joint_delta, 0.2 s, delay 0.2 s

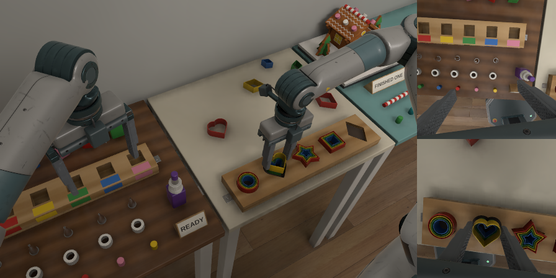R joints 104 49 -100 130 -83 84 -88, 461 -217 63, 0 0 -100, -20 -98 0, 58. L joints 115 36 -92 95 112 -101 60, 594 195 253, 0 0 -100, 0 -100 0, 128. Torso joints 570. Base. Camera 147 314 865, 47 -42 -78, -65 -76 2

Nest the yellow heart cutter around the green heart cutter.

R480500492504474490506497 B500500500
